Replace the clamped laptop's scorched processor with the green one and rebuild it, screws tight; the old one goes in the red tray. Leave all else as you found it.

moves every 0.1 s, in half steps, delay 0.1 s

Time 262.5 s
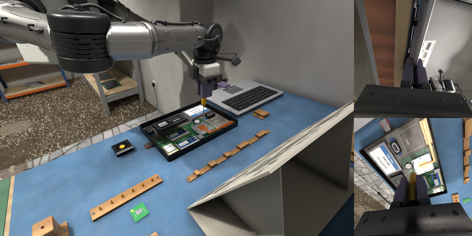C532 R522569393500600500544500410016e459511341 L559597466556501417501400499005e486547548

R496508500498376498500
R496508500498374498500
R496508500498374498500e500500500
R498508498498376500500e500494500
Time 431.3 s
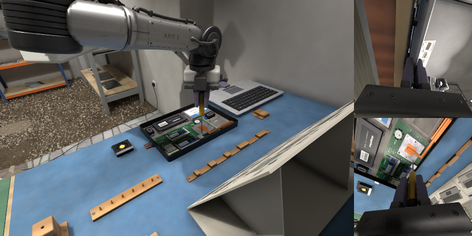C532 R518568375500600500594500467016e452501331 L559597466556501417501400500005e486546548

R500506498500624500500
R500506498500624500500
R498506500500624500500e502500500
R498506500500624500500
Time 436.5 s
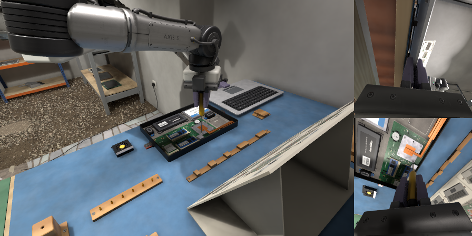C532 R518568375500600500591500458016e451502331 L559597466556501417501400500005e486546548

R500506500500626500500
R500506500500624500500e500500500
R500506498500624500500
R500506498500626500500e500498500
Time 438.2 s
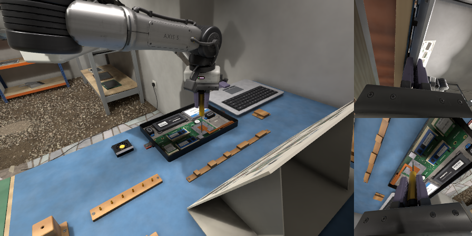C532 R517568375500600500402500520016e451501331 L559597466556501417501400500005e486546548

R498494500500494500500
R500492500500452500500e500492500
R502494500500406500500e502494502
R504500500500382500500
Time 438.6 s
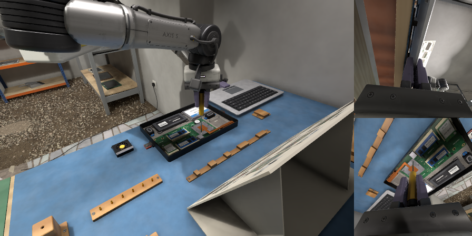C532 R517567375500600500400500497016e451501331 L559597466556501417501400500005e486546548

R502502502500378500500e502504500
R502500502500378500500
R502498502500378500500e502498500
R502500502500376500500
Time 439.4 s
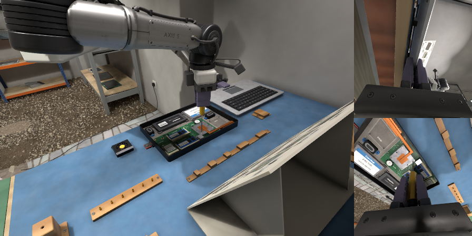C532 R518567375500600499524499403016e452501331 L559597466556501417501400500005e486546548

R498500500500376500500
R498498502500378500500
R500500500500378500500e498500498
R500500500500378500500
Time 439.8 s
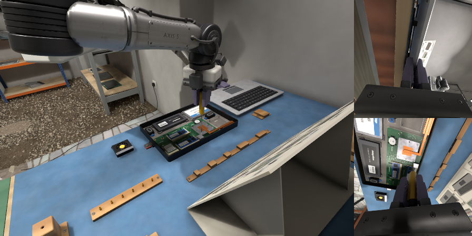C532 R517567376500600500591500458016e451502331 L559597466556501417501400500005e486546548

R500500500498378500500e502498502
R498500500498376500500
R498500500500376500500e496498496
R498500498500378500500
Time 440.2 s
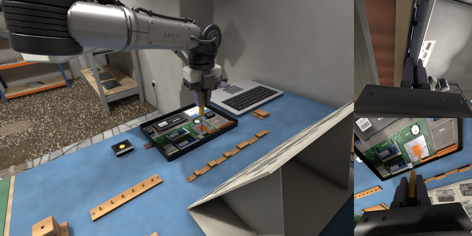C532 R517567375500600500584500554016e451502331 L559597466556501417501400500005e486546548

R498500498500378500500
R500500498500376500500e496498496
R500502498500384500500
R500506498500426500500
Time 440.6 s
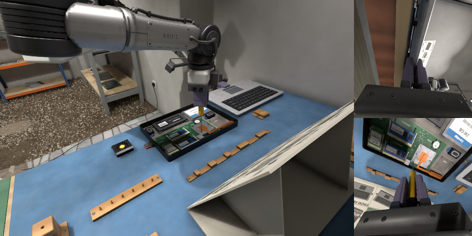C532 R517567375500600500522500598016e451502331 L559597466556501417501400500005e486546548

R500512500500480500500
R500512500500546500500
R500512502500596500500e504502504
R500512502500620500500e504500504
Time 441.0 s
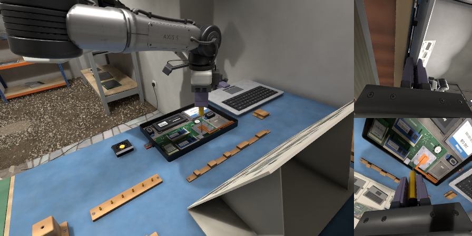C532 R517567375500600500523500597016e451503331 L559597466556501417501400500005e486546548

R500512502500624498500e502502502
R500512502500624498500e500506500
R500512500500626498500e500504500
R500512500500626500500e502504502
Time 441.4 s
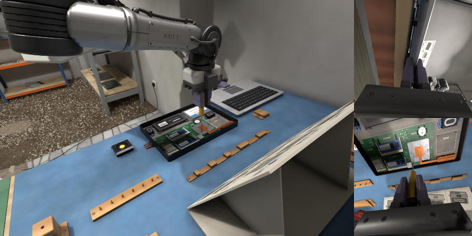C532 R517567375500600500590500544016e451502331 L559597466556501417501400500005e486546548

R500512500500626500500e502504502
R500512500500626500500e502506502
R500512500498626498500e502506502
R500512500498624500500e502502502
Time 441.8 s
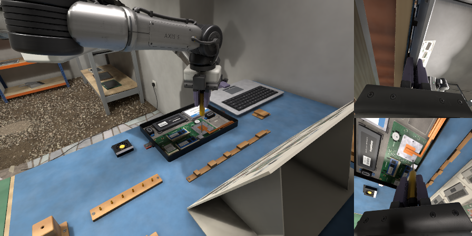C532 R518567375500600500590500457016e452502331 L560597466556501417501400500005e486546548

R500512500500624500500
R498512498500626498500
R498512500500626498500
R498512500500626498500e498502498
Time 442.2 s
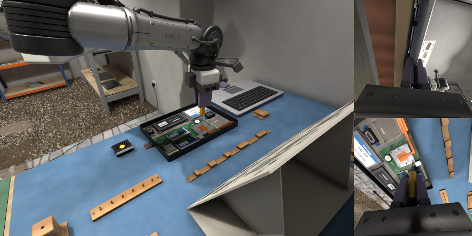C532 R518567375500600500523500403016e452502331 L559597466556501417501400500005e486546548

R498512500500626500500e502498502
R498512500500626500500
R498512500500626500500
R498512500500626498500e496502496
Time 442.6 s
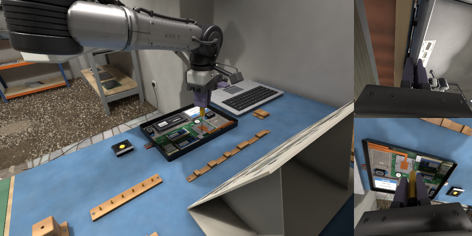C532 R518567375499600500430499428016e452502331 L560597466556501417501400500005e486546548

R496512500500624498500e498500498
R496512500500624498500
R498512500500618500500
R498512500500576500500e500502500
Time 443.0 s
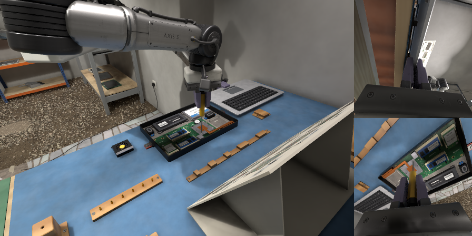C532 R517567375500600500400500498016e451502331 L560597466556501417501400500005e486546548

R498512502500532498500
hold
hold
R498502500500500500500
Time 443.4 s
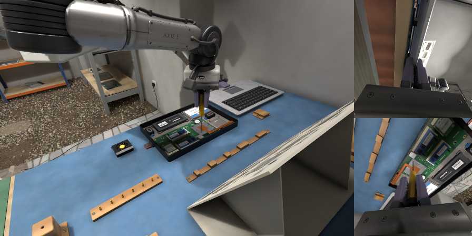C532 R517567375500600500402500521016e451501331 L560597466556501417501400500005e486546548

R500494500500492500500
R500492500500452500500
R502494500500406500500
R502500500500382500500e502498500
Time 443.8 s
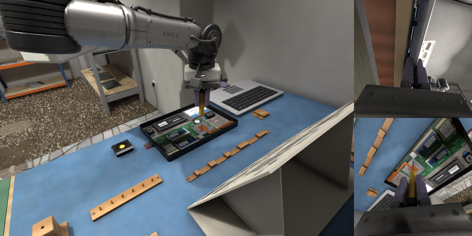C532 R517566375500600500400500497016e451501331 L559597466556501417501400500005e486546548

R502500500500378500500
R502500502500378500500
R502500502500378500500e502502502
R502500502500378500500
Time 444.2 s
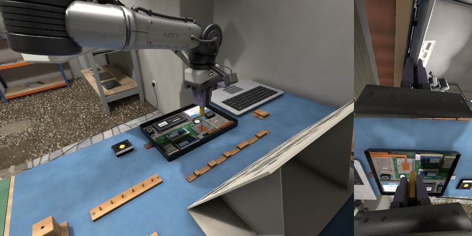C532 R518567375500600500439500421016e451502331 L559597466556501417501400500005e486546548

R500500502498376500500e502498502
R500500502498376500500
R500500502500378500500e500496500
R500500502500378500500
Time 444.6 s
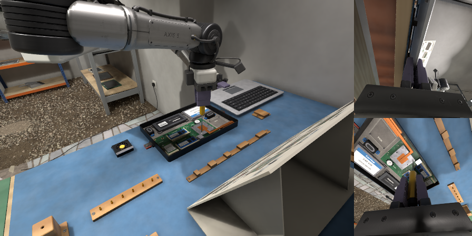C532 R518566375500600500524500403016e452502331 L559597466556501417501400500005e486546548

R500500502500376500500
R498500502500376500500e498502498
R498500500500378500500
R498500500500378500500
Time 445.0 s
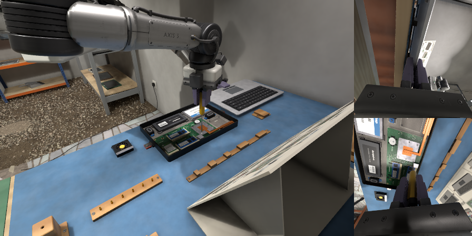C532 R518566376500600500591500458016e451502331 L559597466556501417501400500005e486546548

R498500500500378500500e502498500
R498500500500376500500
R500500498498376500500
R500500498500378500500e500500500
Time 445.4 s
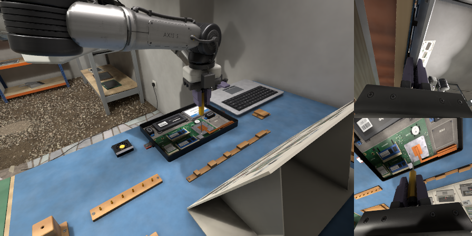C532 R517567376500600500589500545016e451502331 L559597466556500417500400500005e486547548

R500500498500378500500
R500500498500378500500
R498502498500384500500e496500496
R500506498500426500500
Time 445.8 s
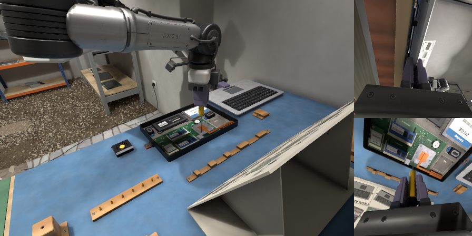C532 R517567375500600500512500599016e451503331 L559597466556501417501400500005e486546548

R500510498500480500500
R500512500500546500500
R498510502500594500500e500504500
R500510502500618500500e504502504
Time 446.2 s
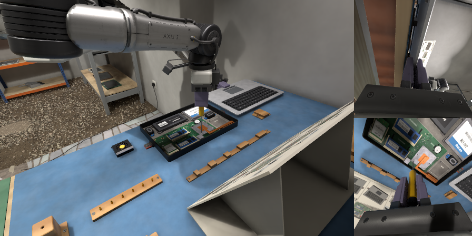C532 R517567375500600500523500597016e451503331 L560597466556501417501400500005e486546547

R500510502500624500500e502502502
R500510502500626498500e500504500
R500510502500626498500e500506500
R500510500500626498500e498504498
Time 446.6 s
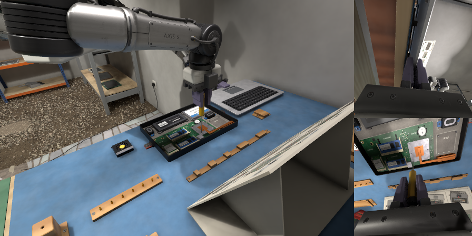C532 R517567375500600500590500544016e451502331 L559597466556501417501400500005e486546548

R500510500500626500500e502504502
R500510500500626500500e502504502
R500510500500626500500e502504502
R500510500500624500500e502504502
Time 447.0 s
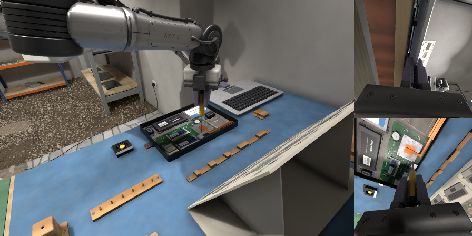C532 R518567375500600500590500457016e451502331 L560597466556501417501400500005e486546548

R500510500500624500500e500504500
R500510500498626500500e502504502
R498510500500626498500e498506498
R498510500500626498500e496504496
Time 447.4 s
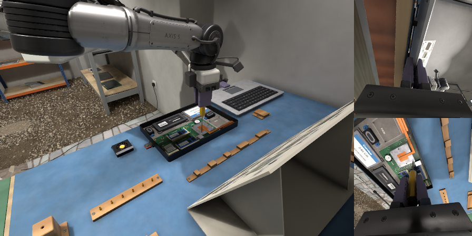C532 R518567375499600500523500403016e452502331 L559597466556500417500400500005e486546548

R498510498500626498500e498504498
R500510500500624500500e500504500
R498510500500624500500e500502500
R498510500500626500500e498504498
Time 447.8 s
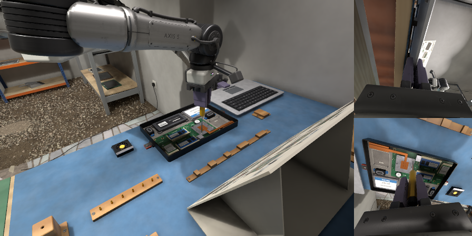C532 R518567375499600500439500421016e451502331 L560597466556501417501400500005e486546547

R496510500500626498500e496504496
R496510500500626498500e496504496
R498510500500616500500e498502498
R498510500500576500500
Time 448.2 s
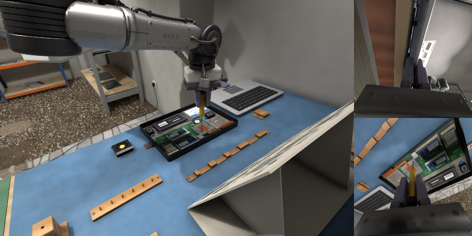C532 R518567375500600500400500507016e451502331 L559597466556501417501400500005e486546547

hold
hold
R500510500500502500500
hold
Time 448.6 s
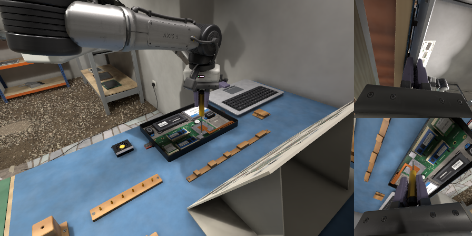C532 R517567375500600500402500520016e451502331 L559597466556501417501400500005e486546548

hold
R498502500
R498494500500494498500
R500492500500452500500
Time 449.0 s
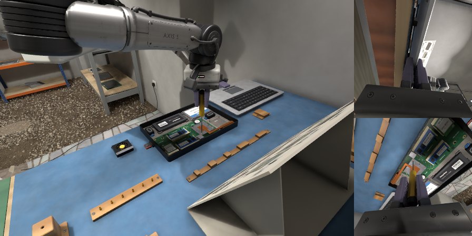C532 R517567375500600500402500520016e451502331 L559597466556501417501400500005e486546548

R502494500500406500500
R502500500500382500500e500498500
R502500500498378500500
R502500502498378500500
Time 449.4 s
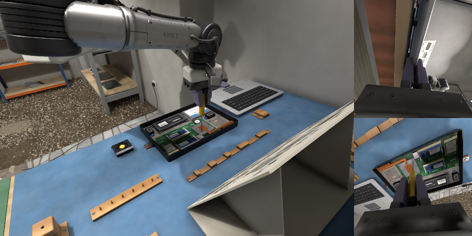C532 R518566374500600500411500455016e451502331 L559597466556501417501400500005e486546548

R502500504500378500500e502500502
R500500502500376500500
R502500502500376500500
R500500502500378500500e500500500
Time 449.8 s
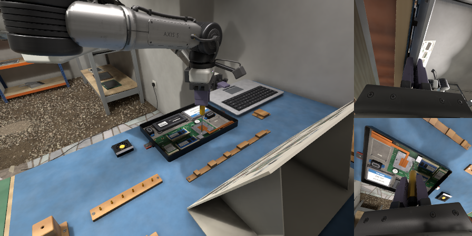C532 R518566375500600500480500402016e451502331 L559597466556501417501400500005e486546548

R500500502500378500500
R500500502498376500500
R498502500498376500500e500498500
R498500502500378500500
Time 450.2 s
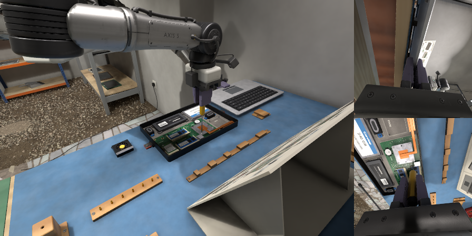C532 R518566375500600499564500423016e451503331 L559597466556501417501400500005e486546548

R500498500500378500500
R498500500500378500500e502498500
R498498500500378500500
R498498500500376500500
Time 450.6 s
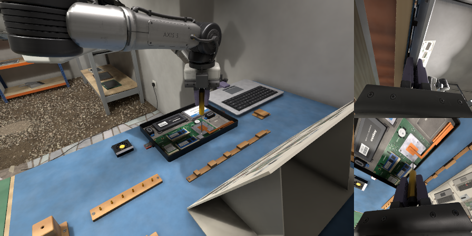C532 R517566376500600500600500501016e451502331 L559597466556500417500400500005e486546548

R498500498500376500500e498500498
R500502498500378500500
R500500498500378500500
R500500498500378500500e498500498
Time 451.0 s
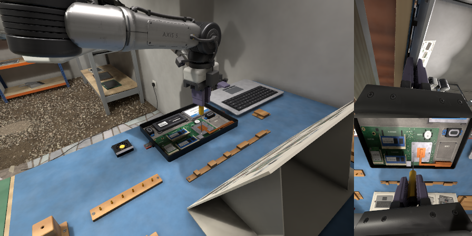C532 R517566375500600500562500579016e451502331 L559597466556501417501400500005e486546548

R500500498500384500500
R500506498500426500500
R500514500500480500500
R500510500500546498500
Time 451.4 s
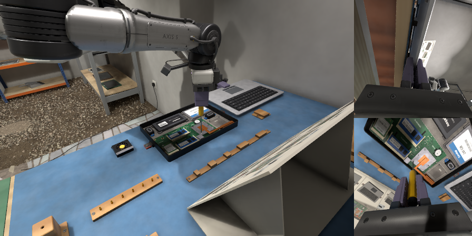C532 R517567375500600500501500600016e451503330 L559597466556501417501400500005e486546548

R500506502500594500500e502498502
R500506502500618500500
R500506502500624500500
R500506502500626500500e502502502
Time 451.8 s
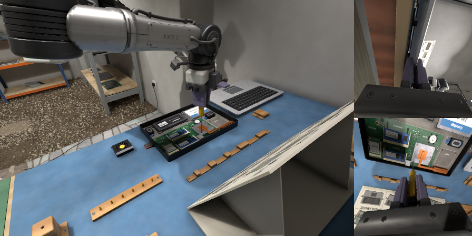C532 R517567375500600500570500571016e451503331 L559597466556501417501400500005e486546548

R502506500500626500500
R502506500500624500500
R500506500500624500500e500500500
R500506500500626498500
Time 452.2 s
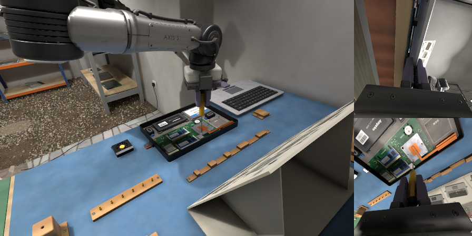C532 R518567375500600500599500490016e451503331 L559597466556501417501400500005e486546548

R500506500498626500500
R502506500500626500500e502502502
R500506500500624500500
R500506500500624500500
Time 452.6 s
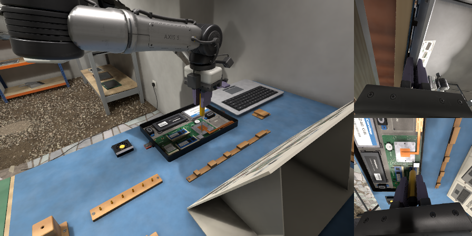C532 R518567375500600500563500422016e451503331 L559597466556501417501400500005e486546548

R500506500500624500500e500500500
R500506498500626500500
R498506500500626500500
R498506500500626498500e498500498
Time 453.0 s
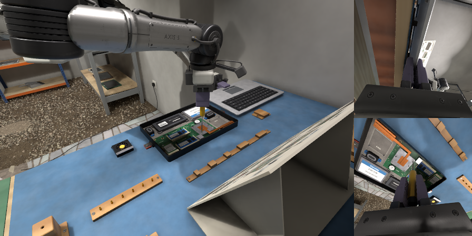C532 R518567375500600500479500402016e451503331 L559597466556501417501400500005e486546548

R498506500500624500500
R498506500500624500500
R498506500500626500500e498500498
R498506500500626498500
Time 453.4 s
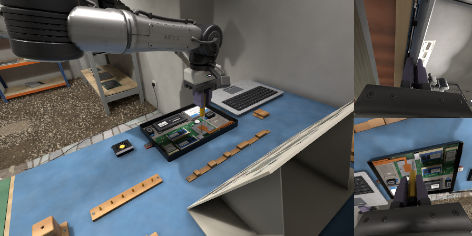C532 R518567375500600500411500455016e451503331 L559597466556501417501400500005e486546547

R498506500500616500500
R498506500500576500500
hold
hold
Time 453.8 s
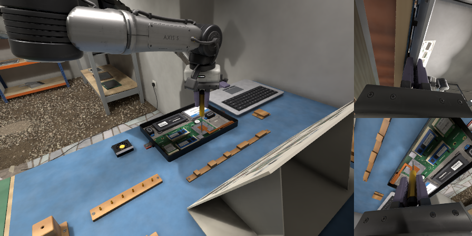C532 R517567375500600500402500520016e451504331 L559597466556501417501400500005e486546547

hold
R500500500
R500494500500494500500e500490500 Le500500502
R500492500500452500500e498488498
R502494500500406500500e500494500
